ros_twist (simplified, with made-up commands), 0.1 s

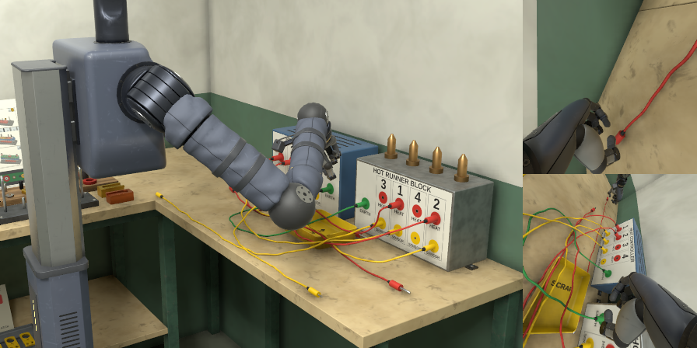R 572 -85 1016, 42 -16 -89, 34 94 -1, 8, tips 17 31 107, 18 63 108, 6 44 74, -10 40 66, -21 39 59. L 591 678 886, -4 51 -86, -100 -7 0, 7, tips 18 -31 107, 18 -63 108, 6 -43 74, -10 -40 66, -22 -39 60. Base. Camera -403 -1475 1542, 46 84 -29, 87 -49 0

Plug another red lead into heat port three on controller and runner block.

right_twist: {linear: {x: 0.000, y: 0.000, z: 0.000}, angular: {x: 0.00, y: 0.00, z: 0.00}}
right_gripper: {position: 0.007}
right_thumb: {thumb_x: 0.000, thumb_y: 0.000, thumb_z: 0.000}
right_index: {index_x: 0.000, index_y: 0.000, index_z: 0.000}
right_middle: {middle_x: 0.000, middle_y: 0.000, middle_z: 0.000}
right_ring: {ring_x: 0.000, ring_y: 0.000, ring_z: 0.000}
right_little: {little_x: 0.000, little_y: 0.000, little_z: 0.000}
left_twist: {linear: {x: -0.002, y: -0.004, z: -0.067}, angular: {x: 0.00, y: 0.00, z: 0.00}}
left_gripper: {position: 0.008}
left_thumb: {thumb_x: 0.000, thumb_y: 0.000, thumb_z: 0.000}
left_index: {index_x: 0.000, index_y: 0.000, index_z: 0.000}
left_middle: {middle_x: 0.000, middle_y: 0.000, middle_z: 0.000}
left_ring: {ring_x: 0.000, ring_y: 0.000, ring_z: 0.000}
left_little: {little_x: 0.000, little_y: 0.000, little_z: 0.000}
cmd_vel: {linear: {x: 0.000, y: 0.000}, angular: {z: 0.00}}
